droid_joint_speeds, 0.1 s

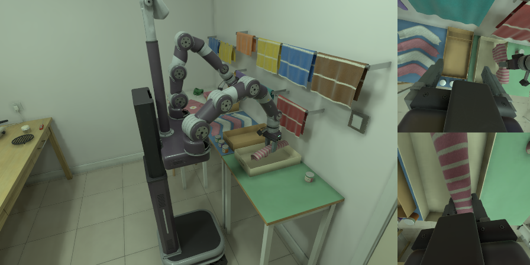R joints -12 54 11 78 0 37 -4, 529 -92 128, 0 0 -100, 28 -96 0, 38. L joints 0 4 2 130 2 11 -1, 461 187 375, 54 -1 -84, 0 -100 1, 93. Torso joints 777. Base. Camera -159 -1075 927, 22 84 -50, 96 -29 -6

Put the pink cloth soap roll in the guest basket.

[-0.12, 0.25, -0.09, -0.29, 0.04, 0.18, 0.59, 0.70, 0.00, 0.00, 0.00, 0.00, 0.00, 0.00, 0.00, 0.01, 0.000, 0.000, 0.000, 0.00]
